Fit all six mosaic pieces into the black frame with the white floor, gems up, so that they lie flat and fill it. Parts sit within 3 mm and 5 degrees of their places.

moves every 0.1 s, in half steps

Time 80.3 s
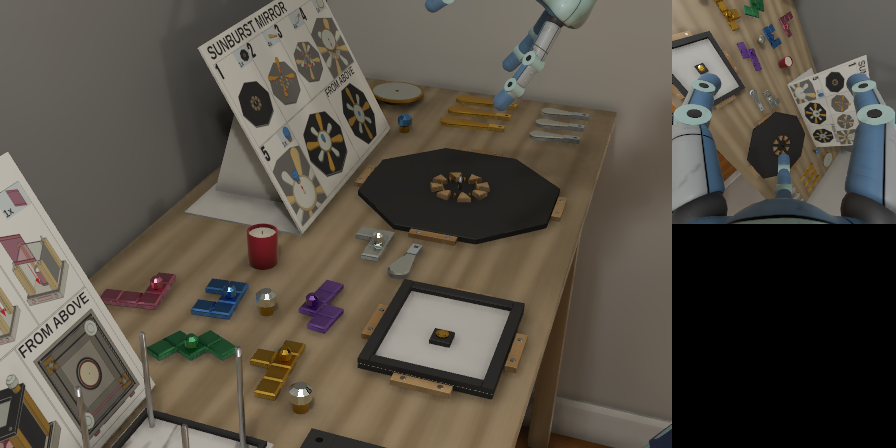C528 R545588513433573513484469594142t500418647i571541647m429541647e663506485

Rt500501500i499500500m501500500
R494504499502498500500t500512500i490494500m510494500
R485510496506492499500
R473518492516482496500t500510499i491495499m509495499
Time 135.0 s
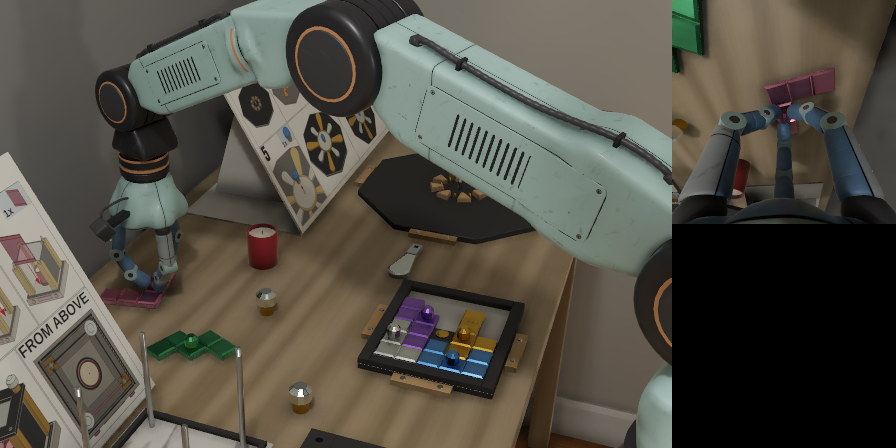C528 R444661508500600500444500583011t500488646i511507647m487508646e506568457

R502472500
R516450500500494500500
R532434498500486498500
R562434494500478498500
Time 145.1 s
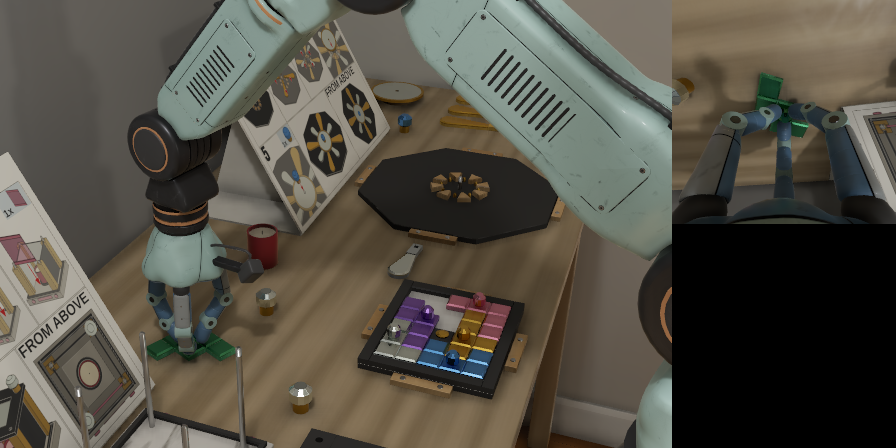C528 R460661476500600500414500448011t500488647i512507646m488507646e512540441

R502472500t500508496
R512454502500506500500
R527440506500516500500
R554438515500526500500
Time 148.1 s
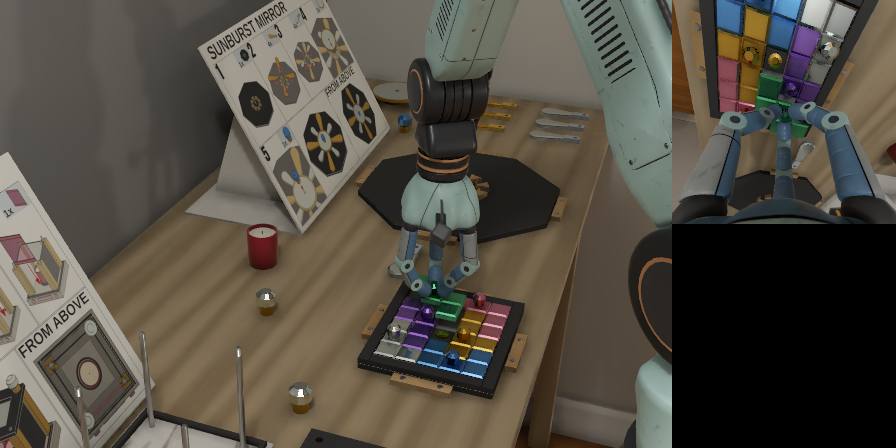C528 R532655495501600498419502558011t500488646i512507646m488507646e545521450

R500516500
R500512500
R500510500
R500510500
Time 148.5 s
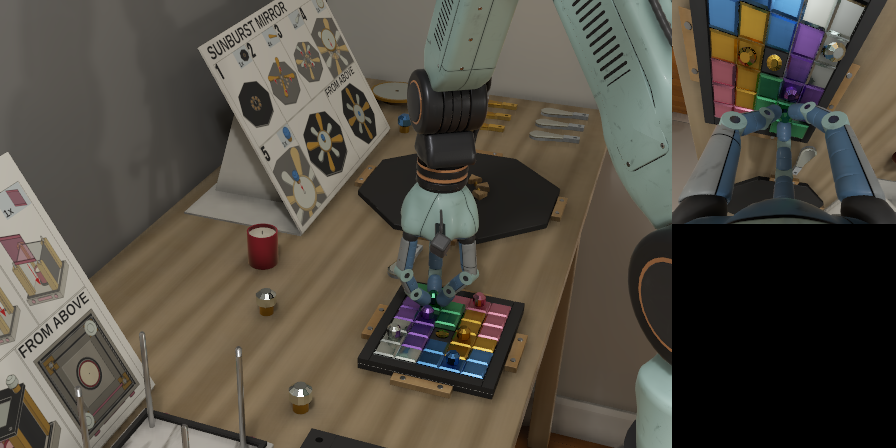C528 R532658495500600498419502558011t500488646i512507646m488507646e545523452

R500508500
R500506500
hold
hold
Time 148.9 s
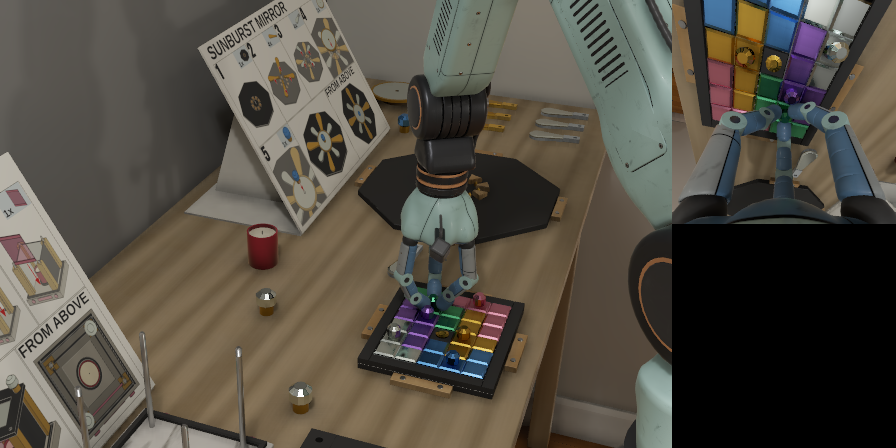C528 R532660495500600498419502558012t500487647i513507647m487507646e544523453

hold
Rt500504498i496496498m504498498
Rt500499500i499500500m501500500
Rt500498500i502501500m498501500
Rt500496500i504502500m497502500
Rt500493500i505503500m495503500
Ri504502500
R500498500t500494500i504502500m496502501
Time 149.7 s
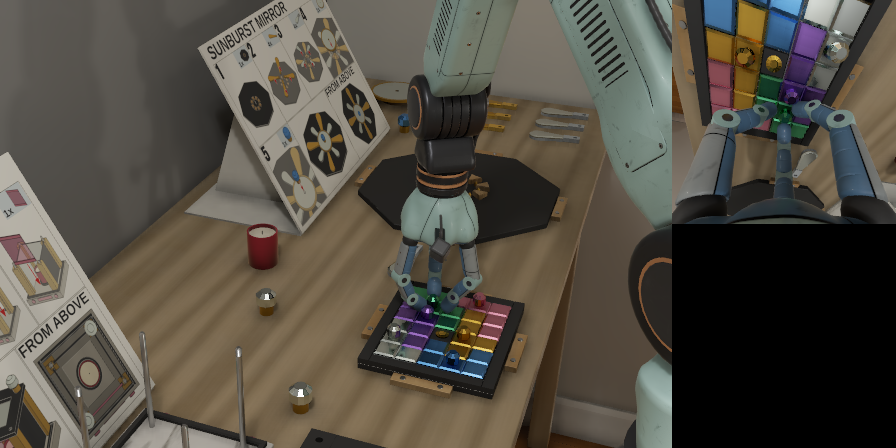C528 R532660495500600498419502558023t500481647i517510647m483510646e544523453

R500490500t500485500i513507500m487507501
R500480500t500483500i515508500m486508500
R500462500500500502500
R500446500503500504500
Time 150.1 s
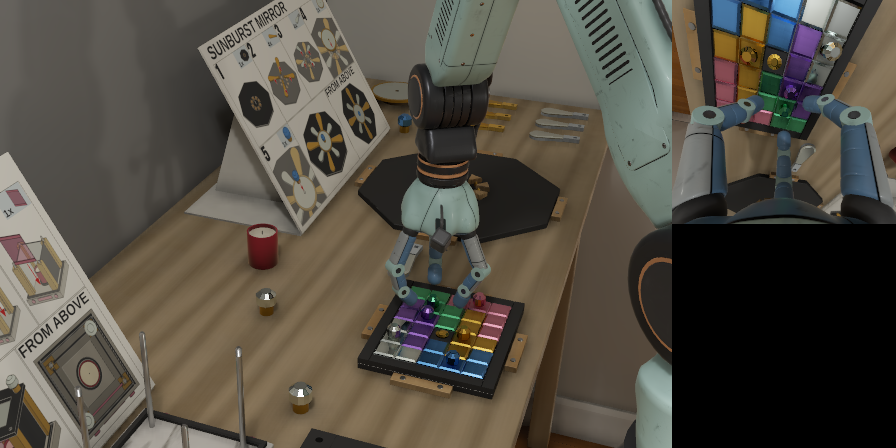C528 R532655495500600498419501558054t500464647i530517647m470517647e546521450

R502434498513500506500
R501428494523500509500m499501500
R501424492534500510500
R503430492538502509500
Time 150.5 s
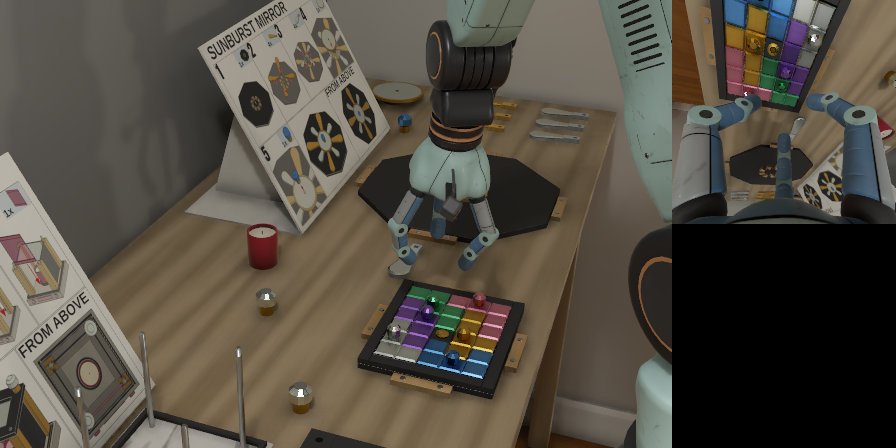C528 R532640495494599514419487557059t500463647i533518647m468519646e552510434

R505438489534502510500
R506446487528502510500
R510462481521502507500
R511480474512500502500
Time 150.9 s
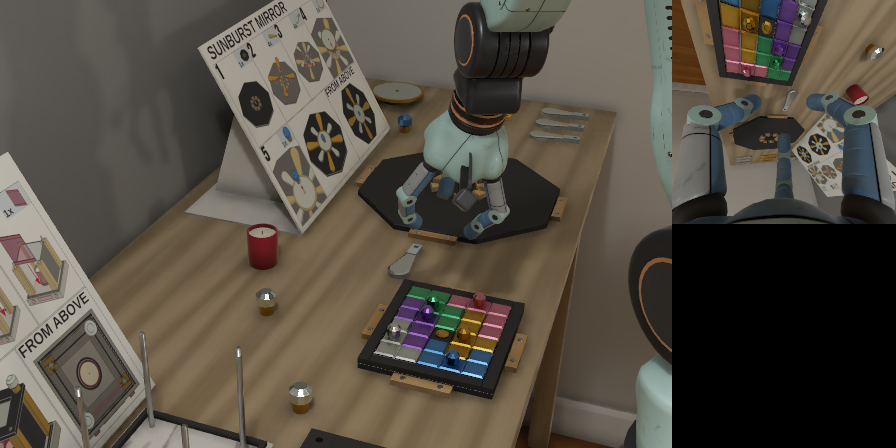C528 R534628492488593536421469554059t500463647i533518647m468519646e559504416

R509492477506500501500
R508498485
R505502491
hold
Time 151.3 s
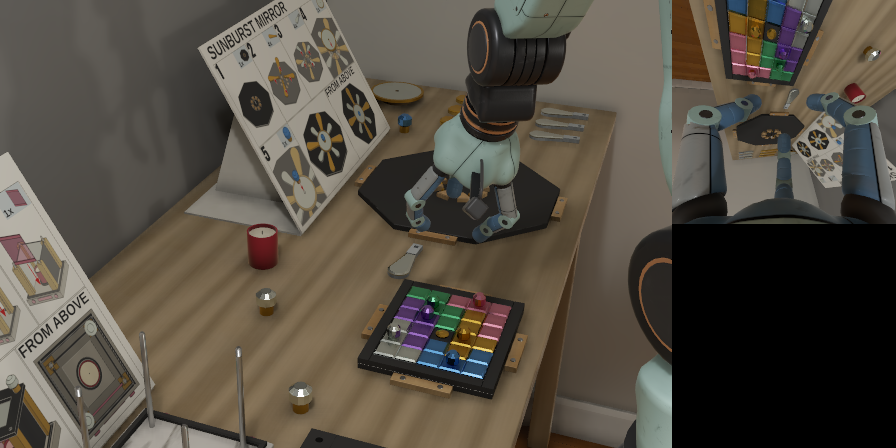C528 R536627488487591538422467553059t500463647i533518647m468519646e561503412

R500500500
hold
hold
hold
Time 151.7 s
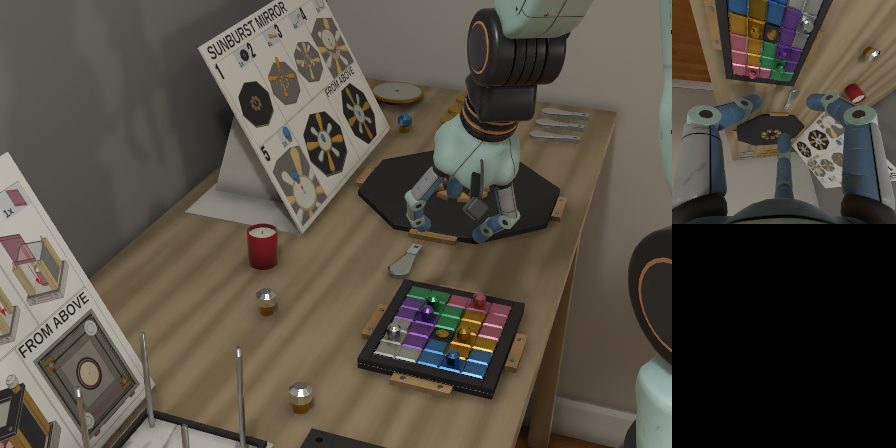C528 R536627488487592538422467553059t500463647i533518647m468519646e561503412

hold
hold
hold
hold
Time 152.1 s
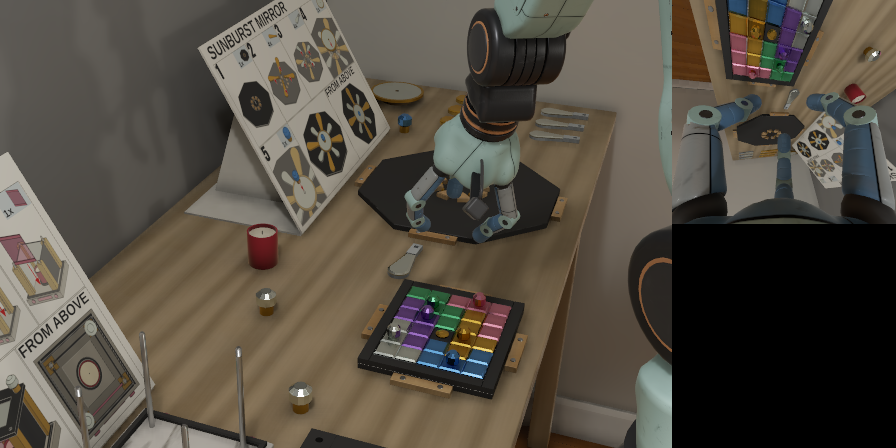C528 R536627488487592538422467553059t500463647i533518647m468519646e561503412

done
